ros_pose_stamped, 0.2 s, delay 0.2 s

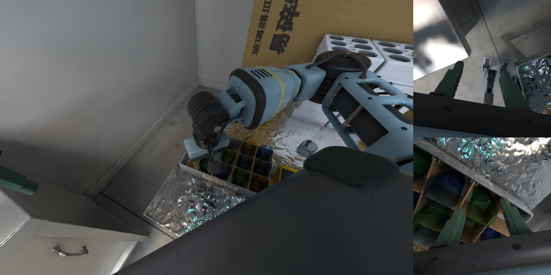R 398 -126 74, 1 1 -100, 5 100 1, 57. L 419 257 221, -1 1 -100, 2 -100 -1, 57. Base. Head -26 52. Camera 204 -33 475, 56 -27 -79, -43 -90 0
right_pose: {position: {x: 0.3978, y: -0.1259, z: 0.0735}, orientation: {x: 0.024, y: 1.000, z: 0.003, w: 0.007}}
right_gripper: {position: 0.0566}
left_pose: {position: {x: 0.4194, y: 0.2572, z: 0.2213}, orientation: {x: -1.000, y: -0.012, z: 0.004, w: 0.006}}
left_gripper: {position: 0.0569}
base: {forward: 0.0000, left: 0.0000, turn_left: 0.000}
head: {pan: -0.449, tilt: 0.904}

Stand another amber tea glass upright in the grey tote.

right_pose: {position: {x: 0.4098, y: -0.1381, z: 0.1056}, orientation: {x: 0.024, y: 1.000, z: 0.003, w: 0.007}}
left_pose: {position: {x: 0.4194, y: 0.2570, z: 0.2213}, orientation: {x: -1.000, y: -0.012, z: 0.004, w: 0.006}}
